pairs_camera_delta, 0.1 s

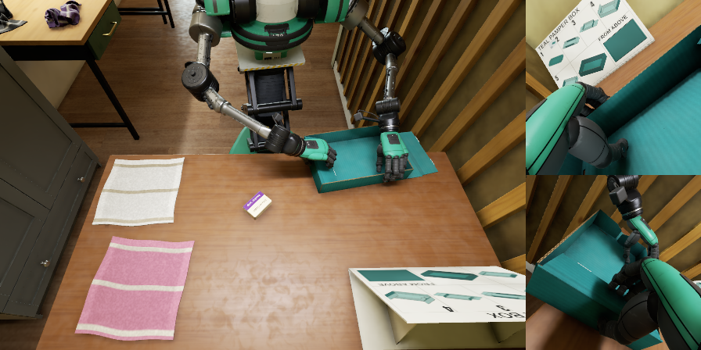R 185 -49 893, 25 48 84, 95 -29 -12, 43, tips 16 19 124, 21 77 126, 3 76 125, -12 72 121, -28 74 109. L 405 -7 897, 0 84 54, -3 -54 84, 42, tips 16 -24 123, 21 -83 125, 4 -79 125, -12 -75 122, -27 -89 109. Base. Camera 774, 0 -55 -84

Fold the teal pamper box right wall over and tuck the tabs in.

R: position x=+0 y=+6 z=+6 rotation rx=+0.8 ry=+2.5 rz=-1.0 grip=-1 thumb thumb_x=+0 thumb_y=+0 thumb_z=+0 index index_x=+0 index_y=-1 index_z=-1 middle middle_x=+1 middle_y=-1 middle_z=+0 ring ring_x=+0 ring_y=+0 ring_z=+0 little little_x=+0 little_y=+0 little_z=+0 | L: position x=+1 y=+7 z=+11 rotation rx=+0.3 ry=-0.2 rz=-0.2 grip=+7 thumb thumb_x=-1 thumb_y=+9 thumb_z=+1 index index_x=+0 index_y=+3 index_z=+0 middle middle_x=+0 middle_y=+0 middle_z=+0 ring ring_x=+0 ring_y=+1 ring_z=+0 little little_x=-1 little_y=-1 little_z=+0 | base forward=+0 left=+0 turn_left=+0.0
